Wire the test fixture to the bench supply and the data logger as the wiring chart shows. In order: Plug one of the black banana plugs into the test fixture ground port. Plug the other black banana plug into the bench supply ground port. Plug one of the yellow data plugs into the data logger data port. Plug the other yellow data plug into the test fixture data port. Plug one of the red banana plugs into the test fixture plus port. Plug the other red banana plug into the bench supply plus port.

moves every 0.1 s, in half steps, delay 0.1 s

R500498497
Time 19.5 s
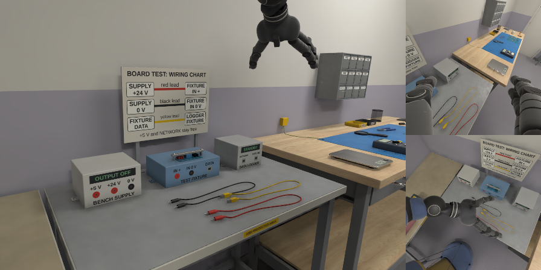C514 R559493469536559573592491462152t500408677i515590678m485590678e605366389

Re503508520
Re512514542
Re519522558
R499498499e517522556
Re507516535
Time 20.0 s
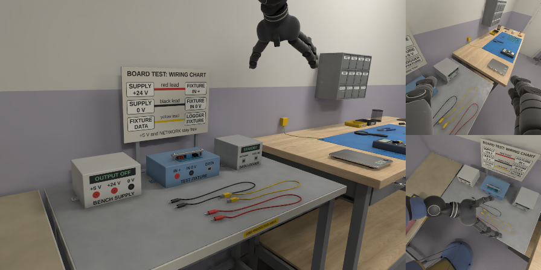C514 R559493470535559573592491462152t500408677i515590678m485590678e608369399

hold
hold
hold
hold
hold
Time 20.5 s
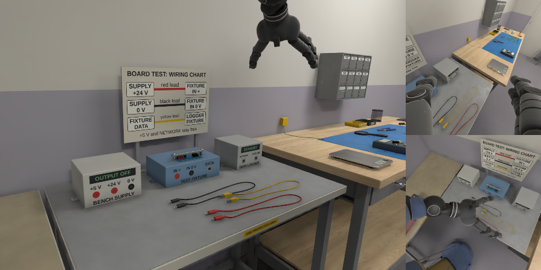C514 R559493469536559573592491462152t500408677i515590678m485590678e609369400

B501500503
B504501514
B508503530
B511505545
B514506557
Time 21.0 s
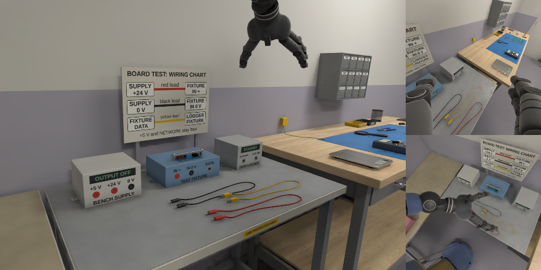C514 R544493466530559575595491470152t500408677i515590678m485590678e598370401

B517507566
B518507569
B518507568
B516506563
B513505553
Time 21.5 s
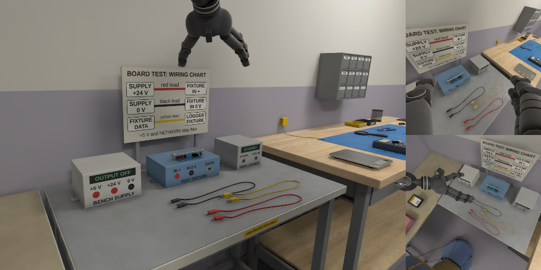C514 R502493452513559580599491491152t500408677i515590678m485590678e572370401

B510504540
B506503523
hold
hold
hold
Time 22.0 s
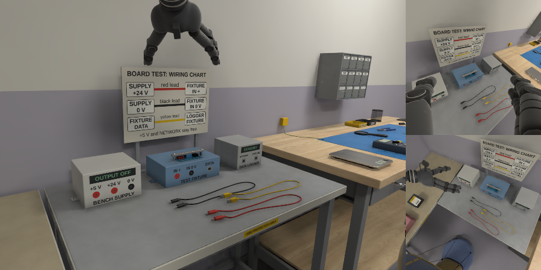C514 R484493441505558581600491501152t500408677i515590678m485590678e557369397

hold
hold
hold
hold
hold
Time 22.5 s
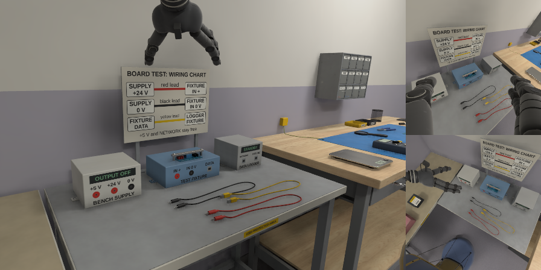C514 R484493442504559581600491501152t500408677i515590678m485590678e557370398

hold
hold
hold
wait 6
R494508497497502503500t500503500i500497500m500497500e496504501
R490518496492504506500t500512500i500489500m500489500e494504500
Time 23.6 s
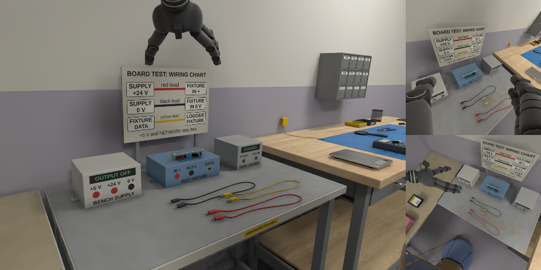C514 R484493442504559581600491501152t500408677i515590678m485590678e557369398

R486528497487506507500i500488500m500488500e496504501
R484534499483506509500t500510499i500489499m500489499e496510521
R484538499482508510500t500508499i500490499m500490499
R486538500480508509500t500507500i500489500m500489500
R486540500480510509500t500506500i500488500m500488500
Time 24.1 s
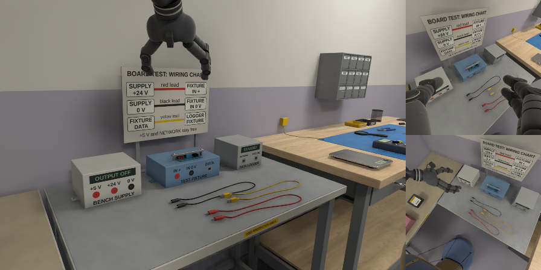C514 R480503442505569572600498495125t500425676i515572678m485572678e556371401

R487538501482510510500t500506500i500488500m500488500
R486538500482510510500t500507500i500488500m500488500
R487538501483510509500t500508500i500488500m500488500
R487540504483512509500t500509500i500488500m500488500
R487540504482512507500t500509500i500488496m500488496e502542572
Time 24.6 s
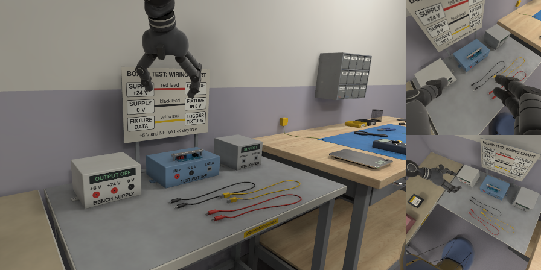C514 R477514443506581559599504485096t500435677i515554678m485554678e556378416

R489540506482512507500t500509500i500488490m500488490e503544574
R492540509483514509500t500509500i500487483m500487483
R493540507483514509500t500509500i500488486m500488486
R493540507484514507500t500511493i500489492m500489492
R494540509484512507500t500512489i500490498m500490498
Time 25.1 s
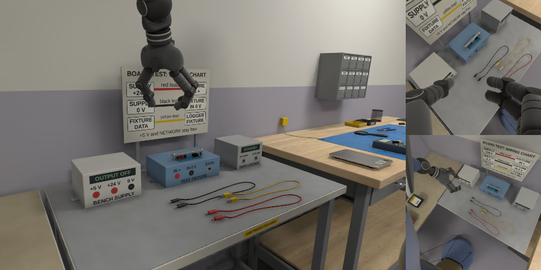C514 R474526445506590544596507472061t500449676i515533661m485533661e556388432

R494540509484512507500t500512485i500495500m500495500
R496540510486514506500t500513488i500495500m500495500
R497540511486514506500t500510493
R497542511486514506500t500507497i500498500m500498500e504542544
R499540513487514504500t500505499e506542542
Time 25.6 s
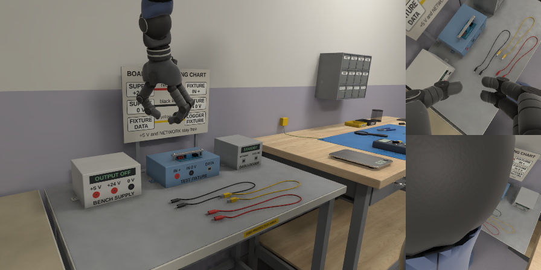C514 R473538449506595531591507459033t500469659i515524660m485524660e558398445

R501540513487514504500t500505500e507556552
R501540513487512504500e510558555
R503540514489512503500
R503540514489514503500
R503540511490514504500
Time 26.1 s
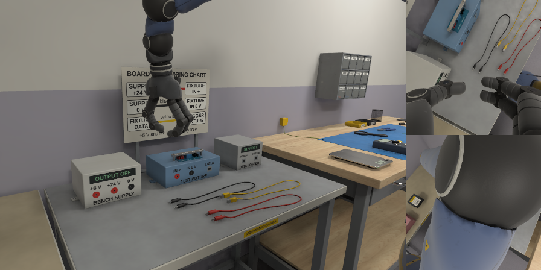C514 R473549453507598519585504447027t500474659i515524660m485524660e560410457

R504540513492512503500
R507540513492512503500
R507540513492512503500
R507540513492512503500e512558540
R507540513493512501500e513570544
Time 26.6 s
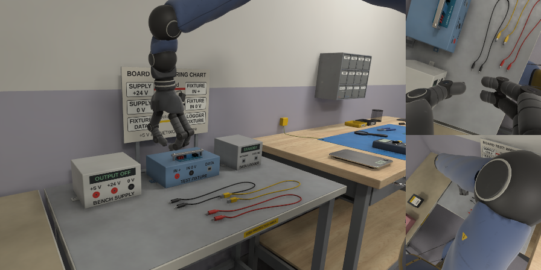C514 R474561457506599510578501438027t500475659i515524660m485524660e563421466

R507542513493512501500e513564538
R509542511493510501500e510552530
R510540510493510501500
R510538510494510500500
R510540510494510500500
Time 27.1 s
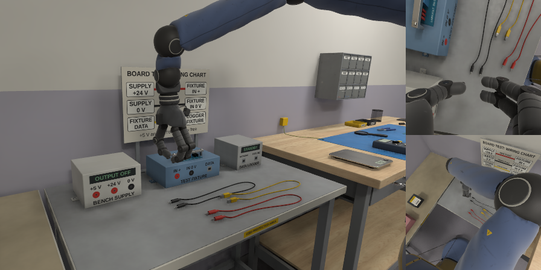C514 R476573460506600502571497430027t500475659i515524660m485524660e567434475

R510540510494510500500
R510540510494510500500
R510540510496510501500
R511540508496510501500
R514540508496508501500
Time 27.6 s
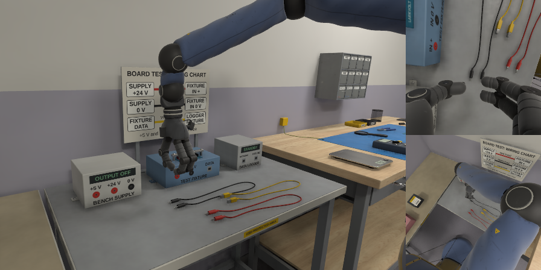C514 R479585464506600496564493423027t500475659i515524660m485524660e570446481

R513540507496508501500e506534511
R514540506496508499500
R510534504497506500500
R510528504497506500500
R507522501
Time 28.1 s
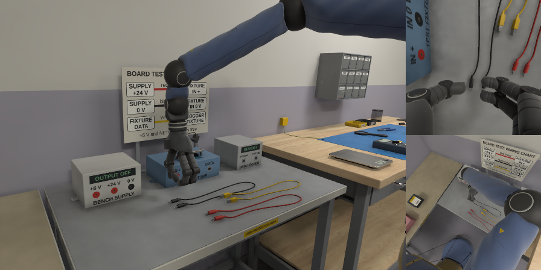C514 R482596466506599492559490420027t500475659i515524660m485524660e571454484

R504512501500504500500
R501504499
hold
hold
hold
hold
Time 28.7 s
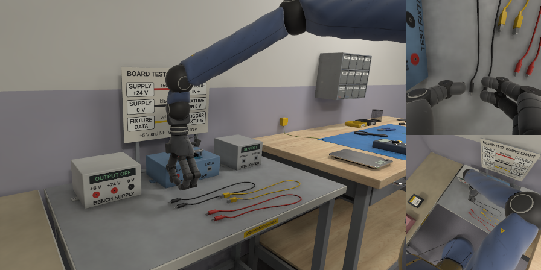C514 R483598466506599491557489419027t500475659i515524660m485524660e572455484

hold
R501494496
R500494494
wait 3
R494506492500498500500
R490516487500496500500
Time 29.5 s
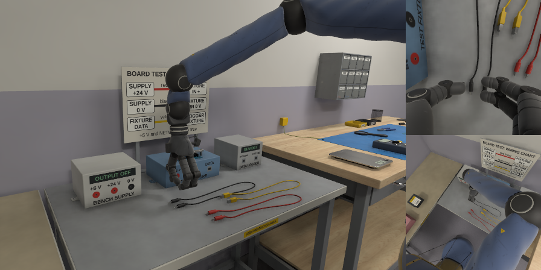C514 R483597466506599491557489419027t500475659i515524660m485524660e572455484

R489522486
R491522489
R496518493
R497512497
hold
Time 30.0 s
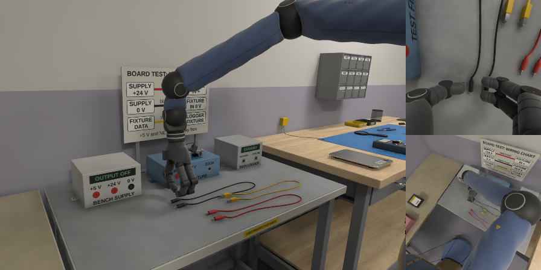C514 R481603464507599491559489420027t500475659i515524660m485524660e568459483

hold
hold
R500500497
R499502496
R500506494501498501500
R501506496
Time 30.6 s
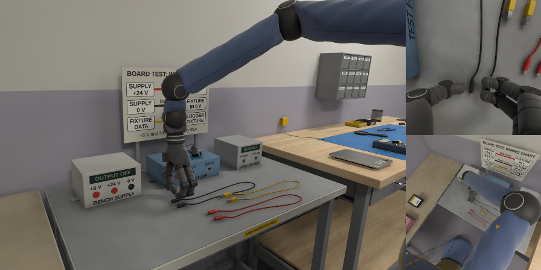C514 R480604464506599491559489420027t500475659i515524660m485524660e568460483

R500506497
R500506497
R500506497
R500506497
R500506497
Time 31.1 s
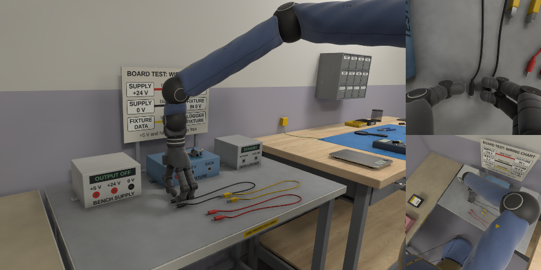C514 R480607464506599492559490420027t500475659i515524660m485524660e567462483

R500506497
R500506497
R500506497
R500506497e496506499
R500496497e496508499
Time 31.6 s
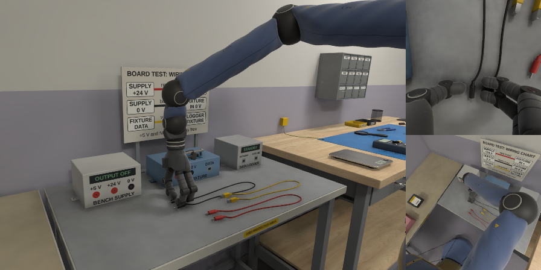C514 R480609464506599492559490420027t500475659i515524660m485524660e567463483

Re497510500
hold
hold
hold
hold
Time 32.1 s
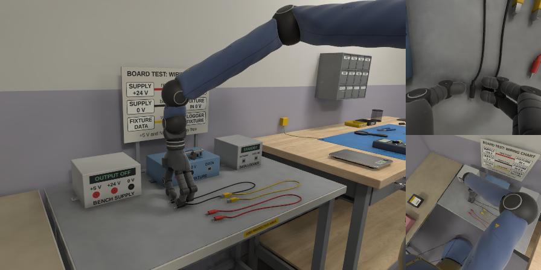C514 R480609464506599492559490420027t500475659i515524660m485524660e567464483

hold
Rt500503500i500496500m500496500
R501496499t500504500i500495500m500495500
Ri500495500m500495500
R501498499t500503500i500495500m500495500
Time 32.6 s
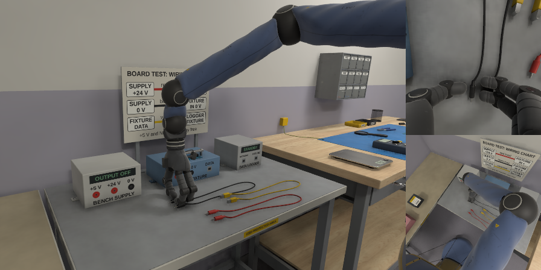C514 R480609464506599492559490420022t500477659i515521660m485521660e567464483

Rt500503500i500495500m500495500
Rt500503500i500495500m500495500
R500498497t500504500i500495500m500495500
Rt500504500i500495500m500495500
Rt500504500i500495500m500495500
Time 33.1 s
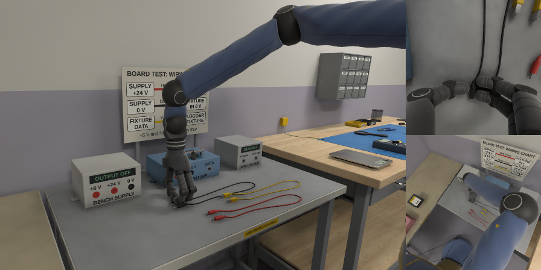C514 R480609464506600492559490420010t500481659i515514660m485514660e567464483

R500498497t500504500i500495500m500495500
Rt500499500i500494500m500500499
Ri500494499
Rt500499499i500493498
Rt500504498i500496498m500497499
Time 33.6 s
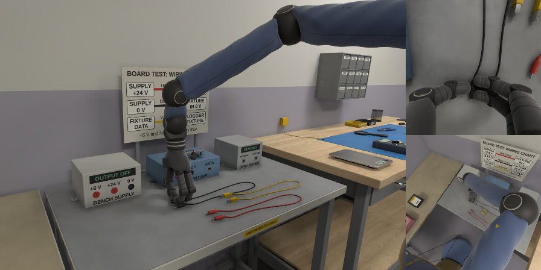C514 R481609464506600492559490420005t500483659i515509661m485512660e567464483

Rt500505498i500498498
hold
Rt500505498i500497498m500496498
Rm500495498
Rt500505498i500496498
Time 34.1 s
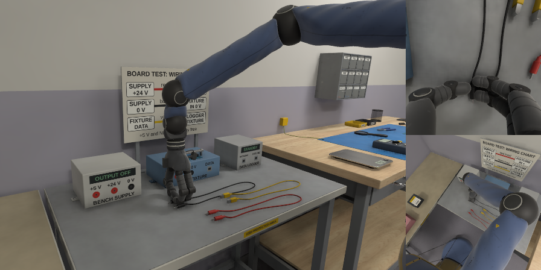C514 R480609464506600492559490420003t500484659i515507661m485512660e567464483

Rt500506497i500496497m500494497
Ri500495497
hold
Rt500507496m500493497
Rt500508496i500494497
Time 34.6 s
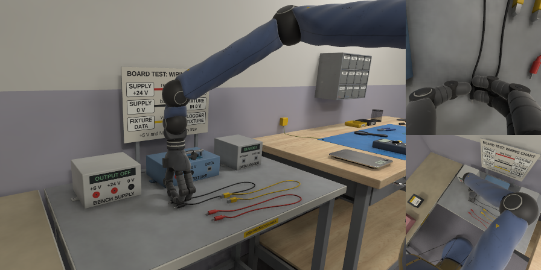C514 R481609464506600492560490420003t500484659i515507660m485512660e567464483

hold
Rt500509495i500493496m500492496
Rt500506496i500496497m500494497
Rt500499499i500505499m500502499
Rt500492501i500514499m500510499
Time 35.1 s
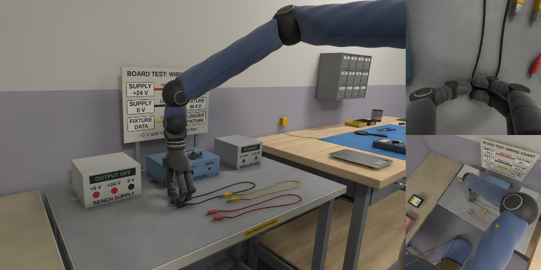C514 R480609464506600492559490420002t500485659i515507661m485512660e567464483

Rt500490501i500516500m500512500
Rt500491500i500513500
Ri500506500
hold
hold
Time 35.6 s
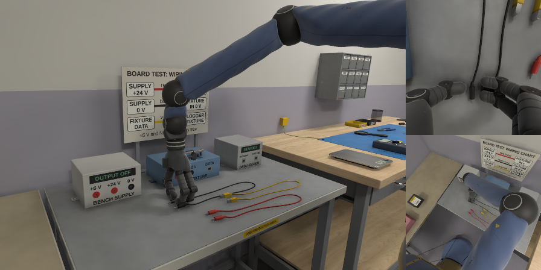C514 R480609464506600492559490420026t500475658i515524660m485523660e567464483

Rm500501500
Rt500501500
hold
hold
R500490497
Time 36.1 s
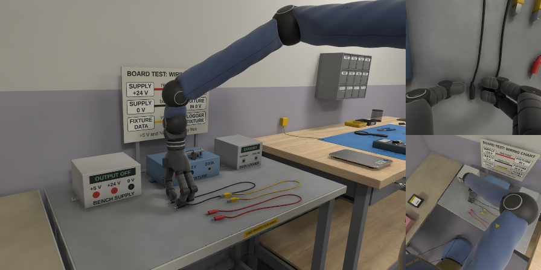C514 R480609464506600492559490420027t500474658i515524660m485524660e567464483

R500480497
R506470500500508500500
R514466503500518500500
R520462506500524500500
R520464506499524499500
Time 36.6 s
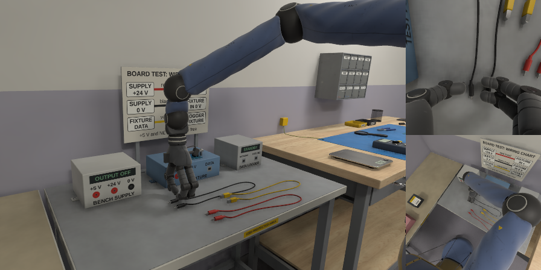C514 R482604464505600492554490417027t500475658i515524660m485524660e571461485

R514474503499518499500
R506488500
hold
hold
R499498496
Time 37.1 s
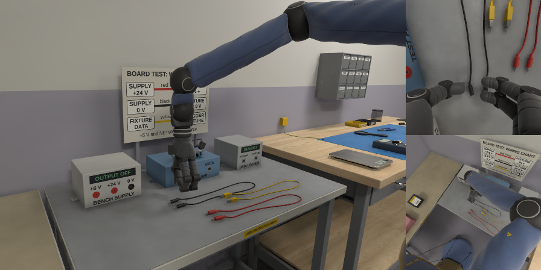C514 R485599466504599490543489411027t500475658i515524660m485524660e576460487

R494502494500490500500
R490510493500480500500e472500486
R487514493501472499500
R487516493503470500500
R487522493501478501500
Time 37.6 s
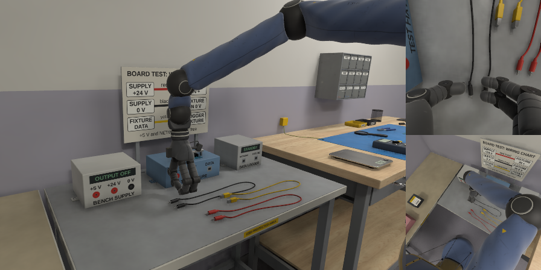C514 R483602465506599491554489417027t500475658i515524660m485524660e571459484

R490528493500488500500
R491526494500494500500
R496518496
R499508496
hold
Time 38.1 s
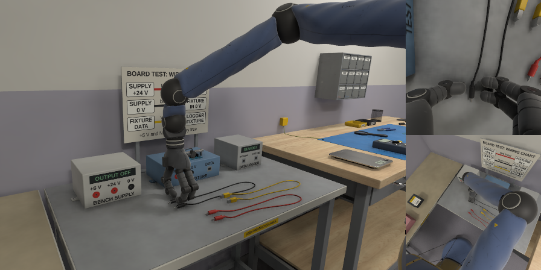C514 R481609464507599492564489424027t500475658i515524660m485524660e566463482

hold
hold
R497496497t500504500i500496500m500496500
Rt500505500i500495500m500495500
Rm500495500
R500498497t500503500i500495500m500495500
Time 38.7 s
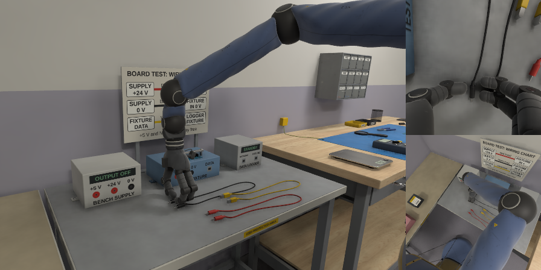C514 R480609464507599492564490424021t500478658i515521660m485522660e566463482

Rt500502500i500495500m500495500
Rt500503500i500495500m500495500
R500498497t500503500i500495500m500495500
Rt500504500i500495500m500495500
Rt500504500i500495500m500495500
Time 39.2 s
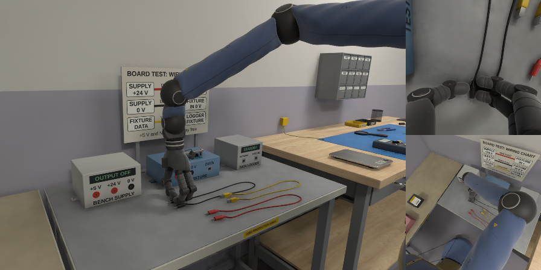C514 R480609464507599492564490424010t500482658i515514660m485514660e566463482

R500498497t500504500i500495500m500495500
Rt500499500i500500499m500499500
Rt500507496i500495497m500494497
Rt500514491i500489493m500488493
Rt500513492i500490495
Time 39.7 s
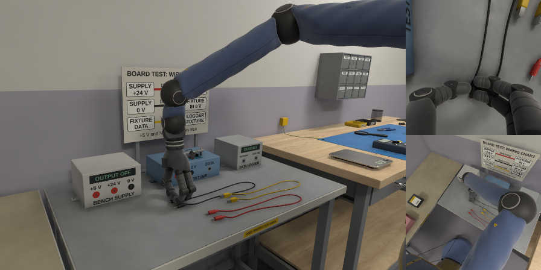C514 R480609464507599492564490424004t500484659i515509659m485511661e566463482

R501496499
R504476501501504501500t500514491i500490495
R509456506503510503500t500515491m500488493
R517450511511526511500t500515490i500490494m500487493
R527460515520542520500e577482534
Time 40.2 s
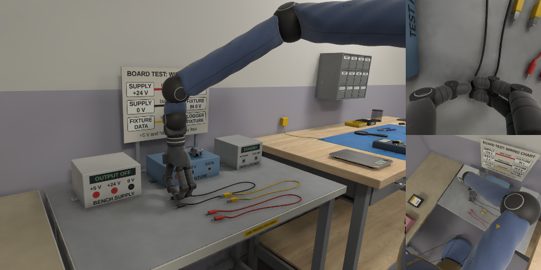C514 R481605465505600493561491422003t500484659i515509659m485511660e569460484

R530468518521550527500e584490535
R527474518519552530500t500516489i500489493m500486492e581500532
R527482518513554527500
R527486521507558524500t500517488i500488493
R526490525500558517500
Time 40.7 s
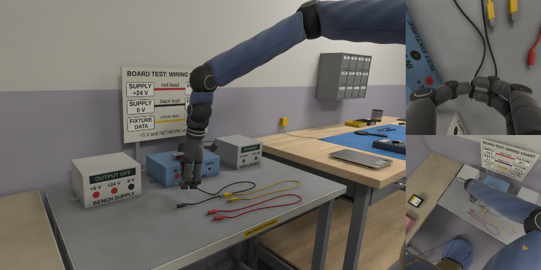C514 R487597471484598511520515403003t500485659i515509659m485511661e590458492

R527490530493558510500t500518487i500487492m500485491e544518515
R526492531489560509500e538516513
R526494531486560506500e534520511
R524500532484558499500e518520507
R519500535480558492500e503518503
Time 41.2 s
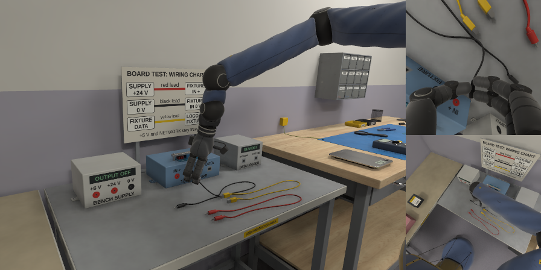C514 R494596479481597515465508407003t500485659i515508659m485511661e602462497

R514504537477556486500e489522500
R513506538477552483500e477524497
R507510538482546485500e473524496
R504514538487538487500e473528496
R499514533494522492500e476522496
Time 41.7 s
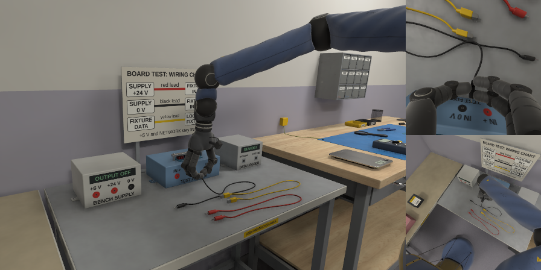C514 R498598489497600502425499434003t500485659i515508659m485511661e600467497

R493512524e483516497
R494508511e490512499
R497500503e493508499
Re496500499
hold
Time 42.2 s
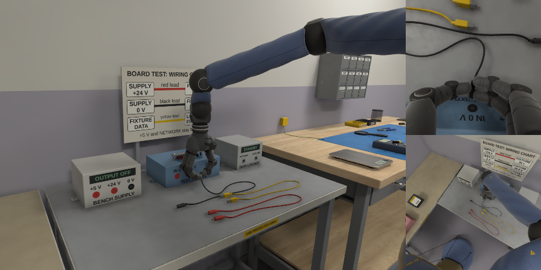C514 R497601495501600500419500442003t500485659i515508659m485511661e596469496

hold
R494494497
R490490501500500503500
R489490503
R494494506
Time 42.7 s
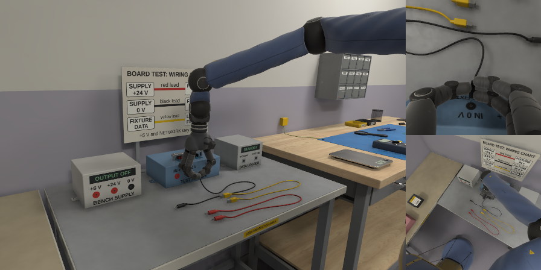C514 R496600496500600500419500442003t500485659i515508659m485511661e596469496

R496498504
R494498506
hold
hold
hold
